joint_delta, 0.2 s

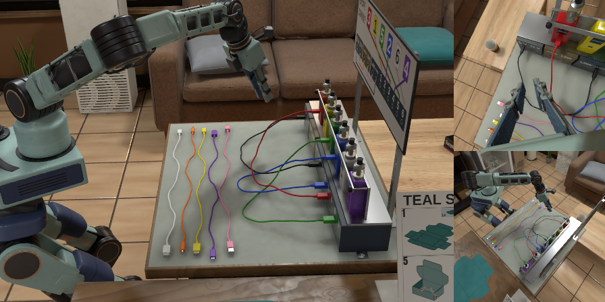R joints -113 -58 -94 99 -69 59 25, 620 -117 951, 43 5 -90, 12 -99 0, 22. Torso joints 271. Base. Camera -139 -1312 1623, 40 75 -52, 87 -49 -3

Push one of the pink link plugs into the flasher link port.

R513456527523507507390501
